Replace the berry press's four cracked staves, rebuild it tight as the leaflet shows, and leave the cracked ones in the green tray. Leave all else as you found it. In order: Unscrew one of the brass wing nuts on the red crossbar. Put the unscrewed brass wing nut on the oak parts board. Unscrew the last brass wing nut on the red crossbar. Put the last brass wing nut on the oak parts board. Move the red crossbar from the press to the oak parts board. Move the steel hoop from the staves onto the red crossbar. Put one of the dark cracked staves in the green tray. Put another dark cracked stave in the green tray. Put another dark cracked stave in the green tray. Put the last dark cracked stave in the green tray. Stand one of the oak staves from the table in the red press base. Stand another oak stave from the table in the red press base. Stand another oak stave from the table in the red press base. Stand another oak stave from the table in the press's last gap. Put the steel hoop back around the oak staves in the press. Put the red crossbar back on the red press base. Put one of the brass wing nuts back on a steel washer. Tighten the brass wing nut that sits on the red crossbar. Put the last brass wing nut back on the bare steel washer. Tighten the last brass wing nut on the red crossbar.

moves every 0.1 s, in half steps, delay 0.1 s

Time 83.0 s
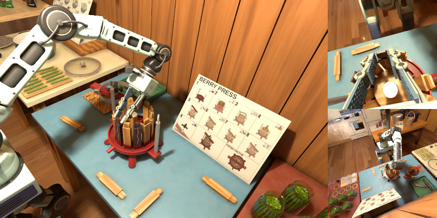C541 R472643403454573449427501568028e431560403

hold
hold
hold
hold
hold
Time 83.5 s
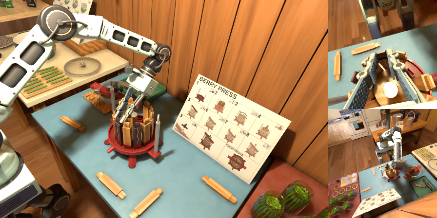C541 R472643403454573449427501568022e431560403

hold
R500474500
R500448500
R500434500
R500432502
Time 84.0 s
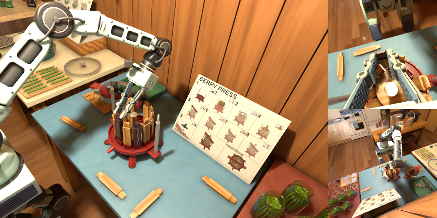C541 R472636403454573450427501568022e430557402

R506416505504498498500
R511402509511496495500
R520402520523488488500
R527418533534482481500
R530444543542476478500
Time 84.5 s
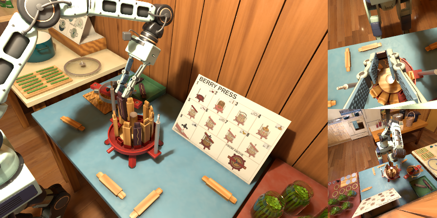C541 R475611407463582457422498563022e426548395

R533470550546472480500
R534492560548468483500
R535506570550466483500
R532524584552466485500
R531538594554464487500
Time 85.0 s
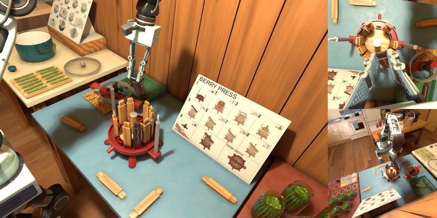C541 R484607423486599491407490535022e419536385

R526554601551466489500
R521564607551470491500
R515570608551474495500
R512574604549480497500
R506580603546486499500
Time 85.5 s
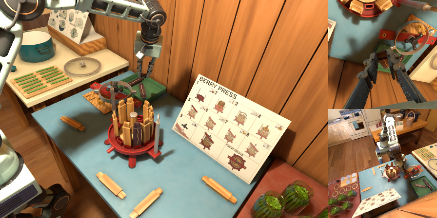C541 R490622452489593534401489500022e423537382

R500584600546490501500
R498588598544494502500
R497590592540498502500
R493594588530496497500
R490598579523492490500
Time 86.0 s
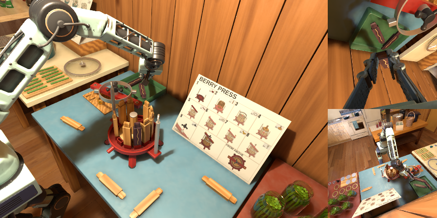C541 R490646478485574565401491488022e438549386

R489604569513490487500
R493604554507490489500
R493584531
R495558512
R500528502
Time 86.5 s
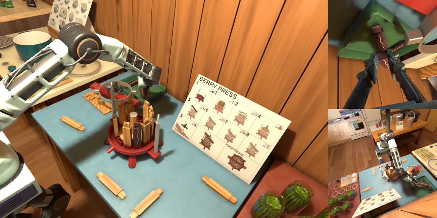C541 R488670493485569571402500480022e448568394

hold
hold
hold
R496516500500502498500
R494532497
R496542498
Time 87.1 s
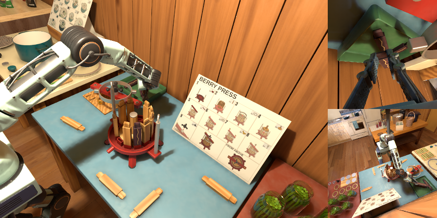C541 R488673493486569571402501480022e449570395

R500542498
R500540500
R500532500
R500518500
hold
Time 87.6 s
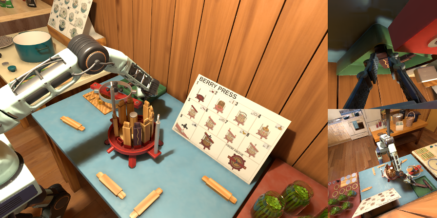C541 R487684493486569571402501481022e452577396

hold
R500508498498502500510
R500508498498502500507
R500504500
hold
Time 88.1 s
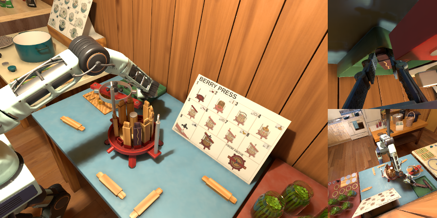C541 R487685493487569571402501482032e452577396

hold
hold
R500472500
R500442498
R501424494500498498500
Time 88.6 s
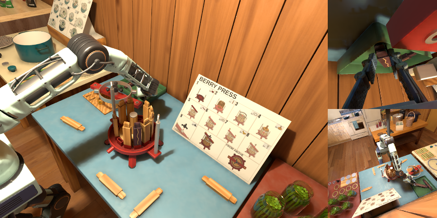C541 R487681493487569571402501482029e451576395

R502420484501492494500
R506412460506476477500
R509410435512458457500
R508418422518444445500e495436433
R504432420520438440500
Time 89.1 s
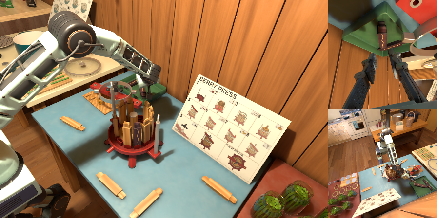C541 R489657482488567573411525461029e447558386

R501440414522436436500
R497440407522436436500
R496444403525438434500
R494446399525438432500
R493450393525440432500
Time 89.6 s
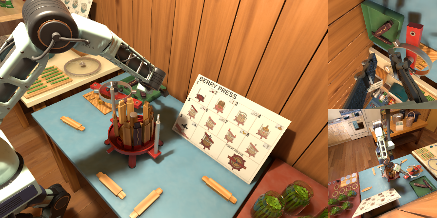C541 R488641457484561578477574437029e445544364

R491454391527442432500
R491460389527442430500
R493466387527442428500
R495474389527444426500
R499480389527446426500
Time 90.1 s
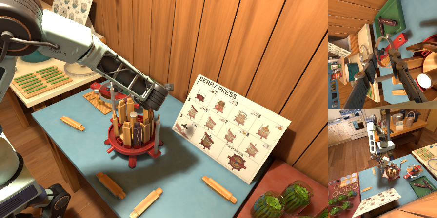C541 R486629426480554582559574466029e440535344

R501490392530446425500
R502500398530448425500
R507512406527452428500
R511524415525458434500
R510534441517472455500
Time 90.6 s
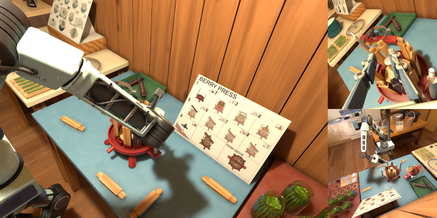C541 R487629398476548584597517518029e439536329

R505536466508484477500
R501522488
R500508498
hold
hold
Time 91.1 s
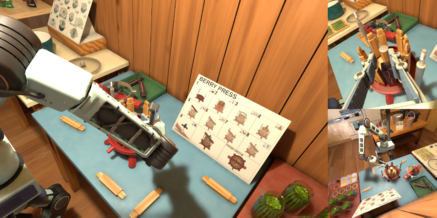C541 R488635392474547585596500529029e444541323

R502518498498500498500
R500536496
R500542498
R500536500
R500520500
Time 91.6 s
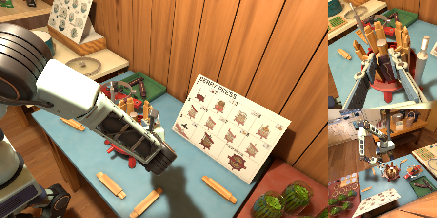C541 R488642391475547584596500529029e447544322

hold
hold
R500500500500500500481
hold
hold
hold
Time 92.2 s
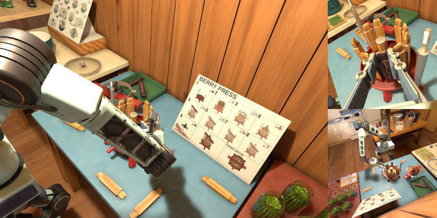C541 R488644391475547584596500529023e448545322

hold
hold
hold
hold
R500474500
R500446500
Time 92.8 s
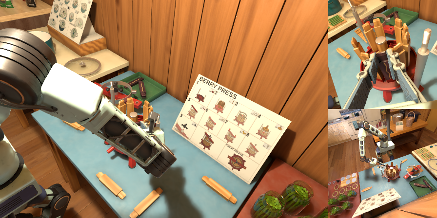C541 R488644391475548584596500529022e448545322

R500434500
R500430500
R498414498500498498500
R490396497501496492500
R478390502498490482500
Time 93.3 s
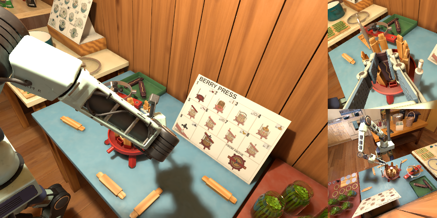C541 R488625391475548584596499529022e438536325

R466398517497484470500
R453424550496474457500
R446460581493466451500
R447492603491464451500
R451512612492466455500
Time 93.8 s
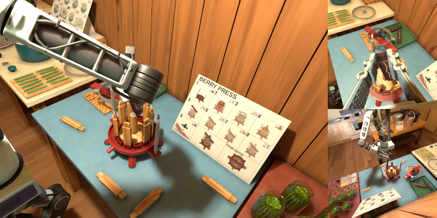C541 R478602401477560577583471547022e415523335

R456526614494468457500
R462534615496470459500
R468540617496470463500
R470544616494470463500
R474546616494470463500
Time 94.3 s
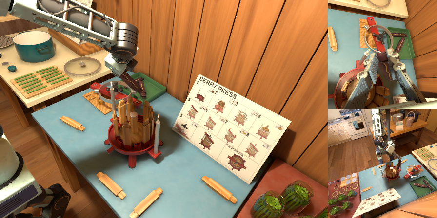C541 R466609433481573566547448571022e412522344

R476548616494470463500
R480552617494470463500
R482554615494470461500
R485556613494468461500
R487560613492466461500
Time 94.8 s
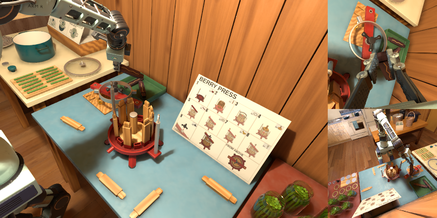C541 R459623465490583555504445583022e424529358

R491566612488464459500
R493568610488462455500
R495572606487460450500
R498580602483460448500
R502590597481462448500
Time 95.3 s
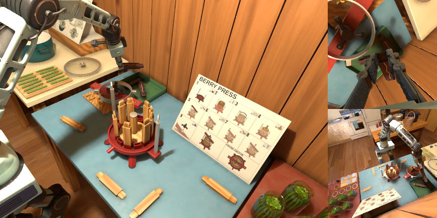C541 R456640496506590544454463581022e427543388

R508598585483468452500
R510602563488478463500
R508598541493488473500
R508578521497496486500
R505550507499500494500
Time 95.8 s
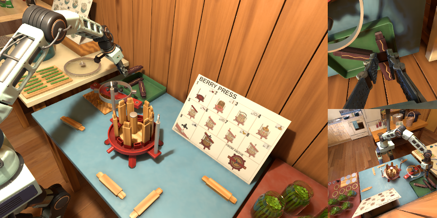C541 R457665516529589535426498568022e417566414

R504524498500500498500
hold
hold
R502500498
hold
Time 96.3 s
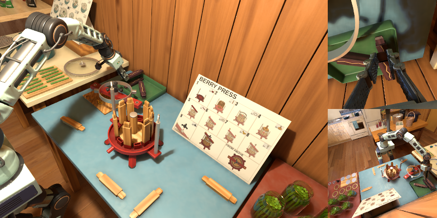C541 R457672517532588535426500567022e416570417

hold
hold
R500500498
hold
R502500500
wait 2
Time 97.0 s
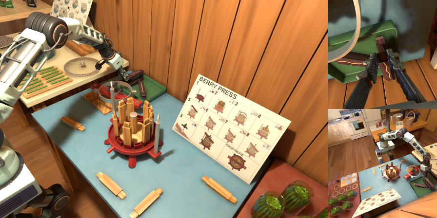C541 R457672517532588535426500567022e417570417

R498514500
R498530502502500498500
R500540502
R500540500
R502536498
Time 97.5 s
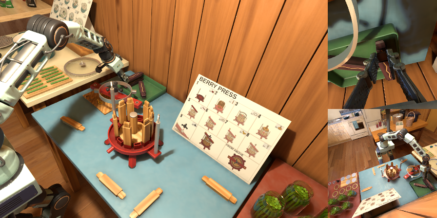C541 R457677517532588536426500567022e416573418

R500528500
R498516500
hold
hold
R500504500498500502510
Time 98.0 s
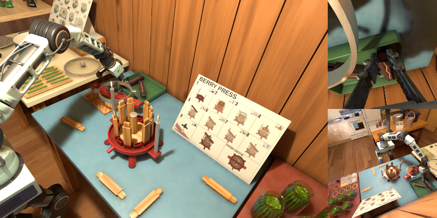C541 R457683517533587536426500568022e416576420

R500504500500500502507
hold
hold
hold
hold
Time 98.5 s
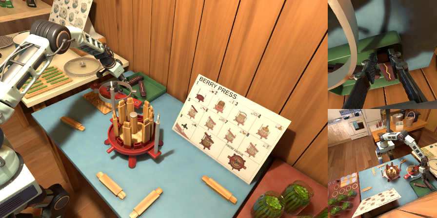C541 R457684517532588536426499568029e416576420

R500472500
R498444500
R499426494
R497422486500500502500e495446473
R488416459501506508500
